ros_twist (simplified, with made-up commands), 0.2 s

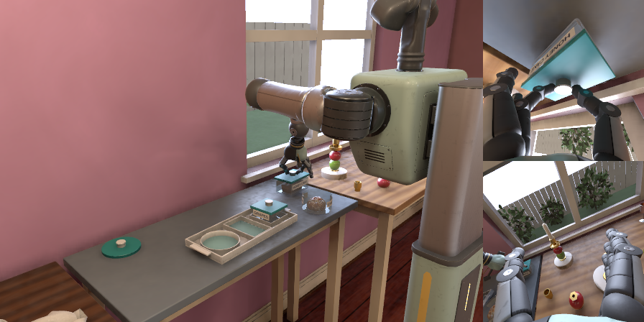R 317 -522 274, 100 -4 -7, -6 -95 -30, 126, tips 0 -75 145, 23 74 147, 0 74 147, -23 74 147. L 593 -152 87, 35 -26 -90, 63 77 3, 24, tips 0 22 144, 23 -77 145, 0 -20 146, -23 -78 145. Base. Camera -482 1011 631, 74 -61 -30, -64 -77 -1

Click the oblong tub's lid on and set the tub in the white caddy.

right_twist: {linear: {x: 0.000, y: 0.000, z: 0.000}, angular: {x: 0.00, y: 0.00, z: 0.00}}
right_gripper: {position: 0.126}
right_thumb: {thumb_x: 0.000, thumb_y: 0.000, thumb_z: 0.000}
right_index: {index_x: 0.000, index_y: 0.000, index_z: 0.000}
right_middle: {middle_x: 0.000, middle_y: 0.000, middle_z: 0.000}
right_ring: {ring_x: 0.000, ring_y: 0.000, ring_z: 0.000}
left_twist: {linear: {x: -0.001, y: 0.000, z: -0.040}, angular: {x: 0.03, y: -0.01, z: 0.04}}
left_gripper: {position: 0.008}
left_thumb: {thumb_x: 0.000, thumb_y: 0.000, thumb_z: 0.000}
left_index: {index_x: 0.000, index_y: 0.000, index_z: 0.000}
left_middle: {middle_x: 0.000, middle_y: 0.000, middle_z: 0.000}
left_ring: {ring_x: 0.000, ring_y: 0.000, ring_z: 0.000}
cmd_vel: {linear: {x: 0.000, y: 0.000}, angular: {z: 0.00}}
